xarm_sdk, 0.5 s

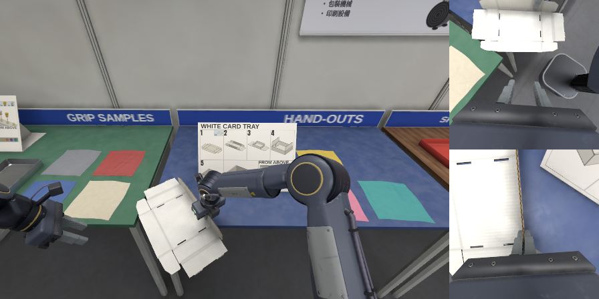R 537 69 834, 21 14 -97, 58 -81 2, 2. L 380 401 973, 23 -41 -88, -86 -51 1, 40. Base. Camera 58 2 1511, 80 0 -61, 0 -100 0
right.set_servo_cartesian([537.0, 68.8, 833.9, 179.1, -14.6, 36.0])
right.set_gripper_position(17)
left.set_servo_cartesian([380.0, 400.5, 973.3, 179.2, -27.7, -59.2])
left.set_gripper_position(309)
base.move(0.0, 0.0, 0.0)

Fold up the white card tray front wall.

right.set_servo_cartesian([537.2, 66.7, 830.0, 178.5, -14.6, 36.2])
right.set_gripper_position(310)
left.set_servo_cartesian([380.8, 400.3, 973.3, 179.2, -27.7, -59.2])
